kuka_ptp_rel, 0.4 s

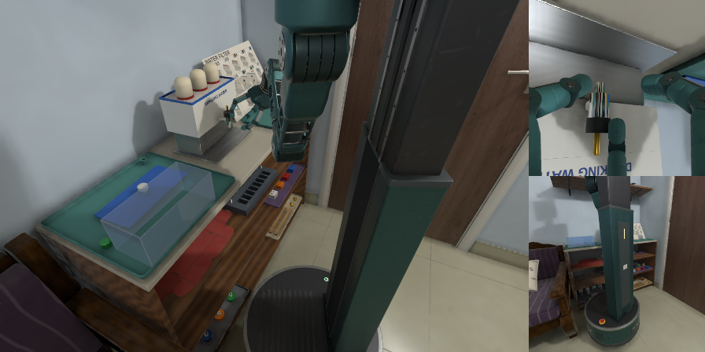R joints 79 24 108 14 -96 -128, 287 -427 902, 66 9 -74, 25 91 33, 52, tips 0 -35 153, 30 17 152, -29 17 152. Torso joints 609. Base. Camera 127 516 1362, 6 -79 -61, -100 -6 -2

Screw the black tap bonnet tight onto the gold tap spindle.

PTP_REL {A1 -1.23, A2 -0.31, A3 0.67, A4 -0.70, A5 -0.15, A6 1.00}
GRIP(53.6)
